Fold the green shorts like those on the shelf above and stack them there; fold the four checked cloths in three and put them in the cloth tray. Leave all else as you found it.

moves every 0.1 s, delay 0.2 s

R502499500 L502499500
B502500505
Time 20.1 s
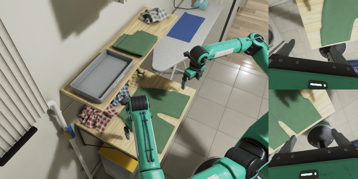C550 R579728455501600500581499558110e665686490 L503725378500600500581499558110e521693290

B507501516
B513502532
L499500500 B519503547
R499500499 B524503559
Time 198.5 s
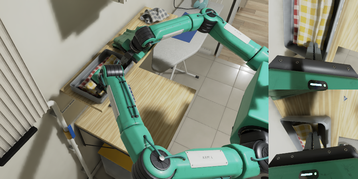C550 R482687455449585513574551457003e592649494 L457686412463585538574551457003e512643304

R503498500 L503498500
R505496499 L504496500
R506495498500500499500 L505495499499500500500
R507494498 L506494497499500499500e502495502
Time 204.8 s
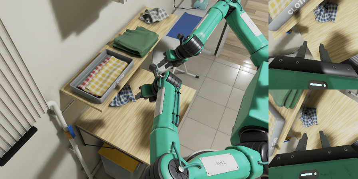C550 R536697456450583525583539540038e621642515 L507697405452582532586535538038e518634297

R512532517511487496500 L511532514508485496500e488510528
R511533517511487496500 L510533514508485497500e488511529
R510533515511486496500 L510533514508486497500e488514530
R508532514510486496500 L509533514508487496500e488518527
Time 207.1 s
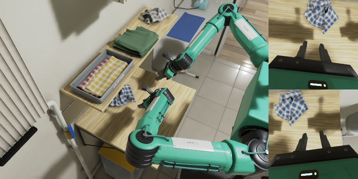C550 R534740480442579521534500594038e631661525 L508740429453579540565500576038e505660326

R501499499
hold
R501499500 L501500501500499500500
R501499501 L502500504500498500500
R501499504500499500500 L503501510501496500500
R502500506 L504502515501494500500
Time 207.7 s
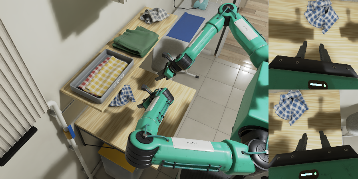C550 R534740480442579521535500594038e631661525 L508740429452579539564500577038e505660328

R502500507500499500500 L504504517500493500500
R501500506500498500500 L504504518500493500500e502504529
R500500506 L503505517500493500500e503503528
R499501507500499500500 L502506516500493500500
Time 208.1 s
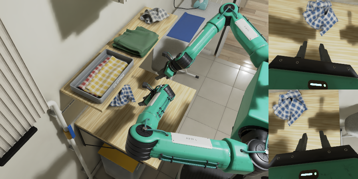C550 R534740482442579520533500594038e633661526 L509742435450579535557500582038e505662338

R499501507500499500500 L502507516500493500500
R498501508500498500500 L501506516500492500500
R498502508 L501507516501492500500
R498503508500499500500 L500508515501492500500
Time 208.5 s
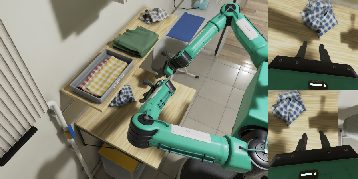C550 R533741486442579519531500595038e635661527 L510745444446579528547500588038e507665349

R497503508500499500500 L499509514500491500500
R496503508500498501500 L498510514500491500500
R496504508500498501500 L497512513500491501500
R496504509500498500500 L495512511501490501500e508510523
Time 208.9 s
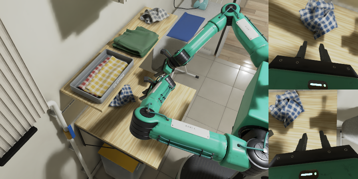C550 R532742490441579517529501596038e637662527 L509749450443579522536500593038e509670359

R494504509500498500500 L494513508501489500500e507512519
R493505509500497500500 L492513507500488500500e508515520
R492507508501497500500 L492515505500487500500e508517519
R491507509501496500500 L492515504500486500500
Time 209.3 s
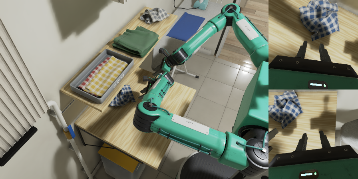C550 R530745494440579515526501597038e637664528 L507754455440579514522500598038e513675367

R491507508500496500500 L492515504500486500500
R491508508500496500500 L492515504500486500500
R492506506500497500500 L492515503501489500500
R494505504500498500500 L491515501501493500500
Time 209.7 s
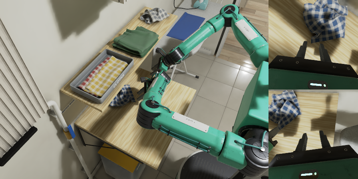C550 R526748498440579512521501598038e635665527 L503761457438579501501500600038e516682375

R495502501 L491513499500496500500
R497501500500499500500 L492509498
L495505498
hold
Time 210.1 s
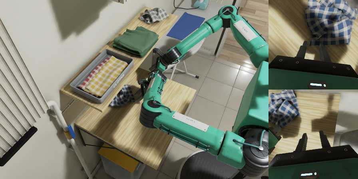C550 R523751500440579510518501598038e634665527 L499767458439579494491500600038e518687377

hold
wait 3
R500498498
hold
hold
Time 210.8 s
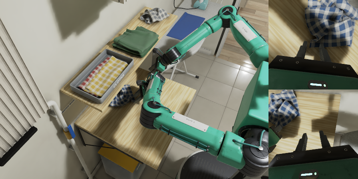C550 R523751500440579510517501598038e634665527 L498768458439579495491500600038e518687377

hold
L499500498
L496501498
L495502498
L497502498
L498501499
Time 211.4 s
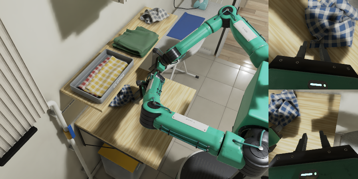C550 R523751500440579510517501598038e634665527 L497769458439579495491500600038e518688376

L499501499
L499501499
L499502498
L498503498
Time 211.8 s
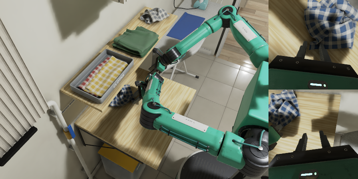C550 R523751500440579510517501598038e634665527 L496770458439579495491500600037e518688376

L499502498
hold
hold
L500502498500500500462
hold
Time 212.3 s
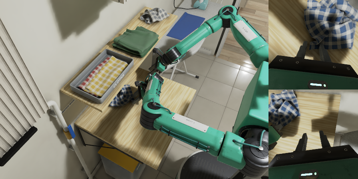C550 R523751500440579510517501598038e633665527 L496770458439579495492500600037e518689376

hold
hold
hold
L500503498
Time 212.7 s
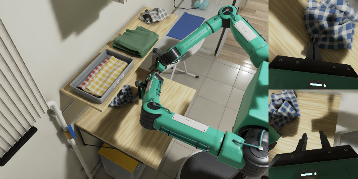C550 R523751500440579510517501598038e633665527 L495770458438578495491499600002e518689376

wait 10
R499500497501500501500 L501500497
R497500496 L501497495500501499500
R495501495501500502500 L502493493500503499500
R493501494501500503500 L502490490500504500500
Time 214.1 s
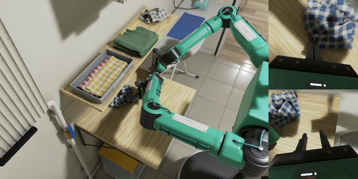C550 R522751500439578511517500598038e633666527 L496769457439579496493500600002e517688375

R492503492501500503500 L502490488500506500500
R491503492501500503500 L503492488499507500500
R491502493 L502494487500508500500
R492502493501499502500 L502495487500509500500
